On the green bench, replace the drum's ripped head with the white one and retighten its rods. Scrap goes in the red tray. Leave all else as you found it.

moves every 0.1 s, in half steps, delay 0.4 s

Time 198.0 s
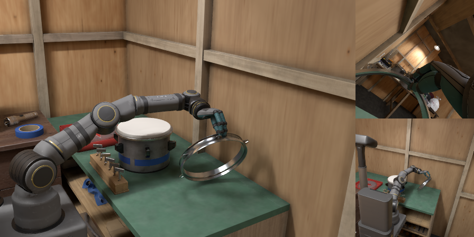C518 R536599511527569433526428436000t512534605i521544605m505544605e444592523

R442376517502480501500
R436372523502478501500
R430374528500476500500
R426380535500474500500
R420386539502474501500
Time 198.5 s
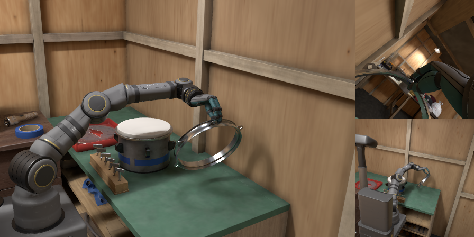C518 R530583513533569435531427438000t512534605i520544605m505544605e433578523

R416394546501472503500
R411400553501470503500
R406412562499468502500
R402422569500466500500
R399438579500464500500
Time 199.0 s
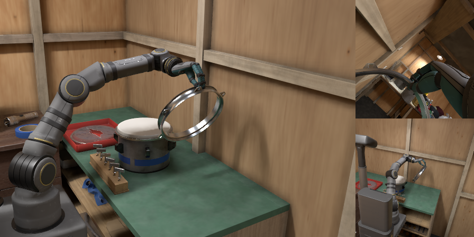C518 R516559520543569442541428444000t512534605i519544604m505544605e418566518

R399452585502462501500
R400472594502462501500
R403488599502460501500
R407506605500458500500
R415524607499456502500
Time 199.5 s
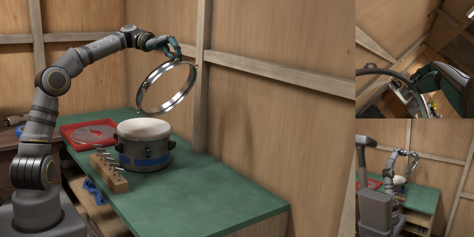C518 R497542534556569453553428456000t512534605i519544604m505544605e406559511

R425542608501456503500
R438556608501454503500
R454570597501456503500
R471576583502462501500
R485578554501474503500
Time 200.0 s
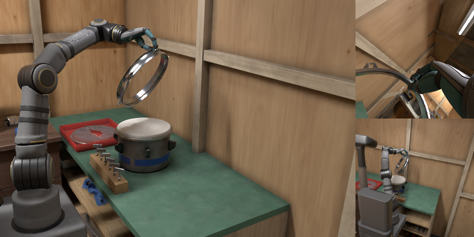C518 R478542555567569471563427473000t512534605i519544604m505544605e399557506

R495576530501484503500
R503566509
R511554499502498507500
R525544495501500515500
R540536492503500522500t505535479i497486493
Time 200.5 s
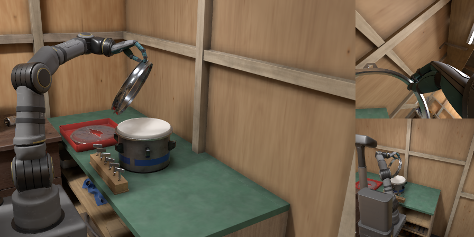C518 R471556573571569489568428489000t512534605i519544604m505544605e398556503

R554532490503500528500
R558532489505500531500
R560532490505500531500
R560534490505500531500
R560534490505500531500
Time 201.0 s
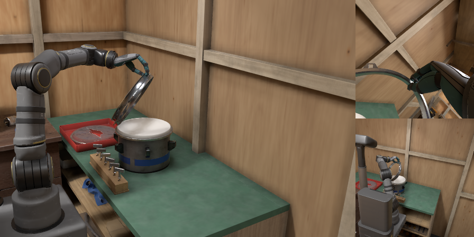C518 R474567573566574491574433490000t512534605i519544605m505544605e399556503

R559538492505498531500
R556544491505498531500
R553550492505500531500
R549554493505500531500
R544556493505500531500
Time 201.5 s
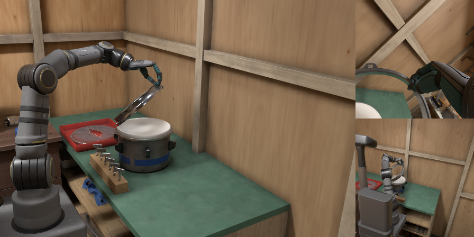C518 R485575572549587493586451488000t512534605i519544605m505544605e403558507

R535554495505500531500
R529554495505500531500
R525552495505500531500
R523552495505500531500
R520544496504498527500
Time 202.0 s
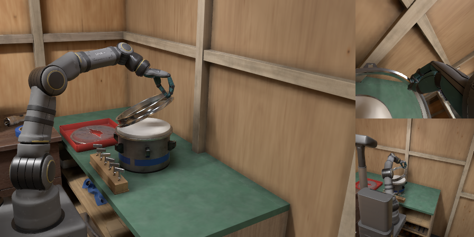C518 R495586571529596496595471487000t512535605i519544605m505544605e408560512

R516536497503498522500
R509522497
R505510497502500507500
hold
hold
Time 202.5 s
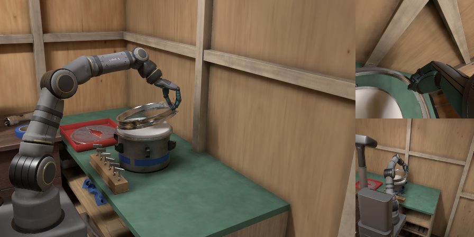C518 R499596570509600499599491487000t512535605i519544605m505544605e415563515

hold
R495506496499502502500
R490512497
R486520498499502504500
R488524498
R489526501501500504500
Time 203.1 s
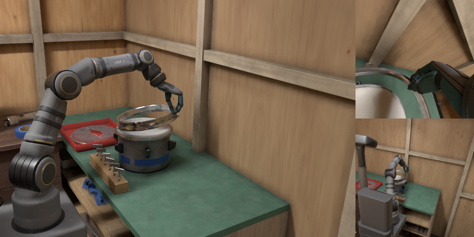C518 R499598570504600500599496487000t512535605i519544605m505544605e416564516

R486526504501500504500
R488524505502500507500t505532481i497483491
R496520501
R508516496500500506500
R509514497500500506500
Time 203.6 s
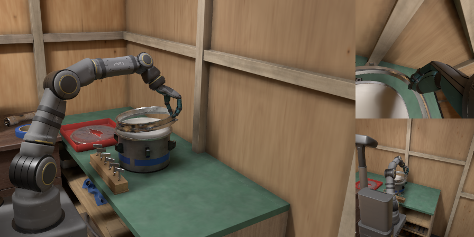C518 R498603569503600499599497486000t512536604i519546605m505545606e415563515

R509512497502500507500
R509512497502500507500
R508514496501500509500
R507514498501500509500t505534480i499485493
R507514498501500509500
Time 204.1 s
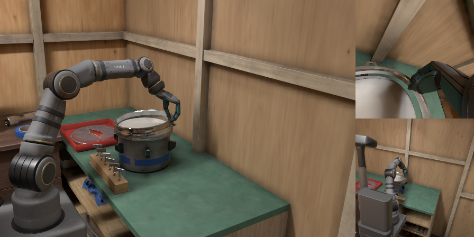C518 R497607570499600500599501486000t512535604i518545605m505545606e416564516

R505512497502500507500
R505510497500500506500
R505510497500500506500
R505512497500500506500
R505512497502500507500
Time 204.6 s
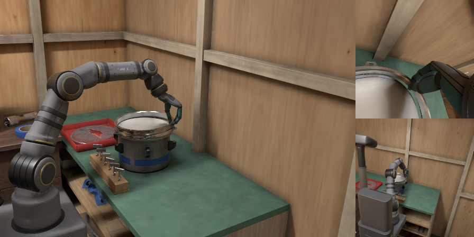C518 R498610570493600501599507486000t512535605i516545604m505544606e418565516

hold
hold
Rt504534480i500485492
hold
hold
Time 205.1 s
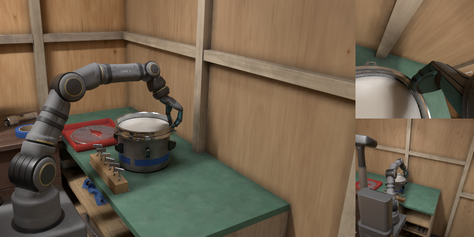C518 R498613570489599502598511486000t512535605i516545604m505544606e419566517

R501500498i497488494
R500500500500498500500
R500500500500496500500
R499500502i494489495
R499500502500496500500
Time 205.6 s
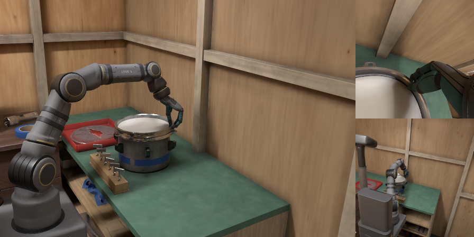C518 R498613570488599502598512486000t512534605i521544604m505544605e419566517

R499500502
Ri496486494
R500500500499498502500
hold
R500500500
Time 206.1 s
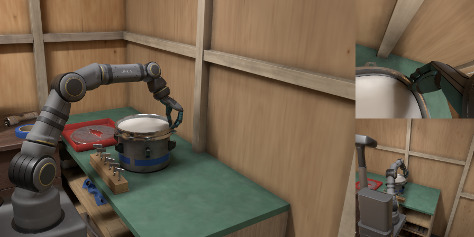C518 R498613570488599502599512488000t512535605i520545605m505544606e419566517

hold
hold
hold
R498500499t503527487i496490496m499487493
Rt501510497i498497499m500495498
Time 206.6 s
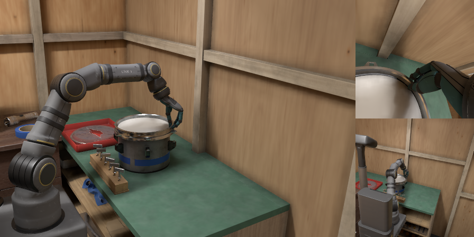C518 R498613570488599501599512489000t512535605i522545605m505544606e419566517

Rt500499500i500501500m499500500
Rm500501500
Rt499499499i501502499m499502499
Rt499498499i500502499m500502499
Rt500493500i500505500m499505499
Rt500489500i499509501m500508500
Rt501489500i499506501m500506500
Rt501495500i498502500m501503500
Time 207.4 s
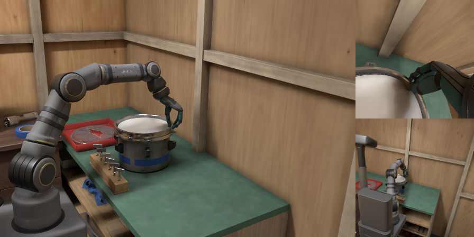C518 R497613571488599501599513489002t512533604i522548605m505547606e419566517

Rt501500500
hold
Rt500502500
hold
hold
R501496498
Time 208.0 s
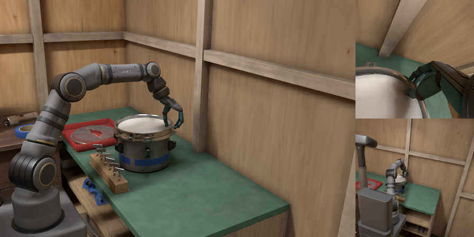C518 R497613571488599501599512489018t513524605i520554605m505554606e419566517

R501488498e495486503
R501472498e495472503
R501456498e495454503
R501442498e498446499
R503430499e501442498
R503430499e501442498
R503432499e500442500
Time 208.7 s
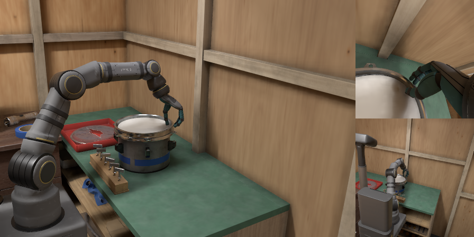C518 R497609570488599501599512489017t513524605i520554605m506554606e419562517

R500438500e498442499
R500440500e498442499
R501444498e498442499
R501444498e498442499
R503444499e498442499
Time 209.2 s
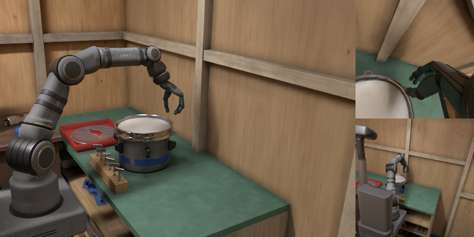C518 R497596570488599501599512489017t513524605i520554605m506554606e419551517

R503442499e500440500
R503440499e501440498
R501442498e499440497
R501450498e498442499
R500464500e498452499
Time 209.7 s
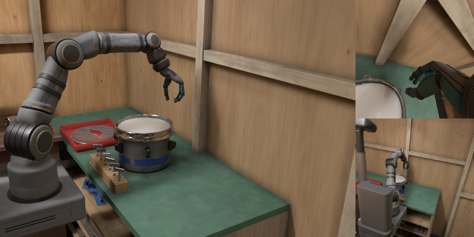C518 R497585570488599501599512489017t513524605i520554605m506554606e419539517

hold
hold
R501496498
hold
hold
